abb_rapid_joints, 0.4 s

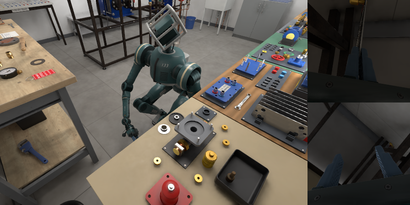R joints 32 12 -78 53 -29 30 1, 418 94 289, 17 92 -34, -61 -18 -77, 60. L joints -5 16 88 45 -129 20 117, 66 737 207, 22 72 -66, -93 37 8, 4. Torso joints 23. Base. Camera 828 670 1354, -52 -53 -67, -71 70 1
T_ROB_R: MoveAbsJ [32.0,12.0,-78.1,52.7,-29.0,29.7,1.4], vmax, fine, tool0;
T_ROB_R: g_MoveTo 59.6;
T_ROB_L: MoveAbsJ [-4.6,16.3,88.5,44.8,-128.5,19.6,117.0], vmax, fine, tool0;
T_ROB_L: g_MoveTo 3.5;
Set_torso [22.7];
Set_base [0.0,0.0,0.0];

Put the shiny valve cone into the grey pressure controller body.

T_ROB_L: MoveAbsJ [-4.9,15.7,88.6,45.6,-128.3,19.8,116.9], vmax, fine, tool0;
T_ROB_L: g_MoveTo 0.0;
Set_base [0.1,0.1,0.0];
